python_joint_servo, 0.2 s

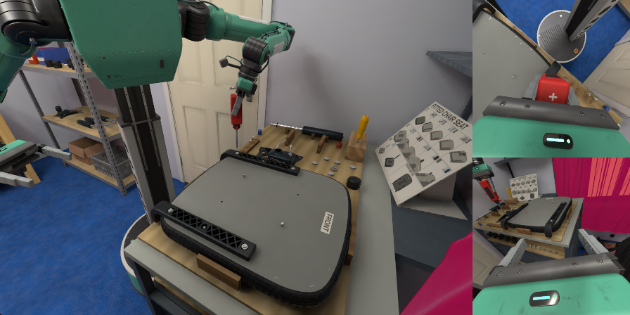R joints -56 30 27 129 -62 48 -89, 292 -317 228, 63 73 -26, 76 -65 -1, 110. L joints 56 75 -73 138 91 -77 -67, 321 256 274, -20 -28 -94, -80 59 0, 42. Torso joints 805. Base. Camera 947 -195 523, -70 51 -51, 59 80 -1
right.servo_j([-0.979, 0.531, 0.478, 2.254, -1.083, 0.833, -1.546])
right.gripper.move(0.110)
left.servo_j([0.984, 1.314, -1.274, 2.412, 1.593, -1.344, -1.169])
left.gripper.move(0.042)
torso.move(0.805)
base.move(0.000, 0.000, 0.000)

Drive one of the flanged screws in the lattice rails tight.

right.servo_j([-0.980, 0.530, 0.479, 2.254, -1.082, 0.834, -1.548])
left.servo_j([0.976, 1.311, -1.278, 2.409, 1.581, -1.340, -1.166])
left.gripper.move(0.032)
base.move(0.000, 0.000, -0.001)
